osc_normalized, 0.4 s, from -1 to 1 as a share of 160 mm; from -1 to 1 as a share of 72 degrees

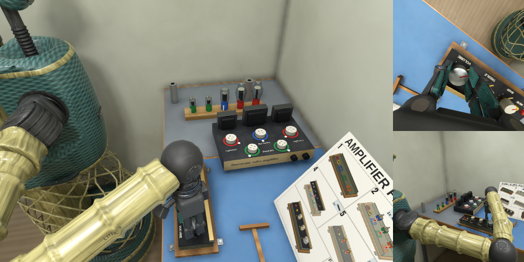R 518 -522 78, 1 -1 -100, -28 96 -1, 37. Base. Camera 526 -875 685, 5 76 -64, 99 -11 -5

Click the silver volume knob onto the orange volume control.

[0.001, 0.000, -0.017, 0.000, 0.000, 0.000, 1.00, 0.000, 0.000, 0.000]
